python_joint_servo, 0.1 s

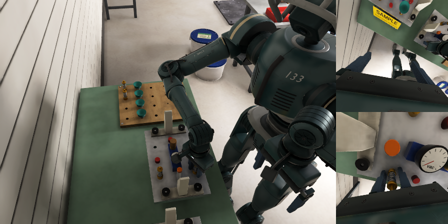R joints 67 14 -90 100 -113 89 71, 364 13 81, -1 0 -100, 27 -96 0, 32. L joints 106 68 -77 129 -67 107 -115, 315 259 353, 0 0 -100, 0 -100 0, 110. Torso joints 487. Base. Camera 675 425 902, -30 -63 -72, -91 41 2
right.servo_j([1.162, 0.246, -1.564, 1.752, -1.964, 1.554, 1.241])
right.gripper.move(0.032)
left.servo_j([1.851, 1.188, -1.349, 2.248, -1.173, 1.869, -2.007])
left.gripper.move(0.110)
torso.move(0.487)
base.move(0.000, 0.000, 0.000)

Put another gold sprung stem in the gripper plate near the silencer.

right.servo_j([1.181, 0.247, -1.547, 1.771, -1.943, 1.577, 1.251])
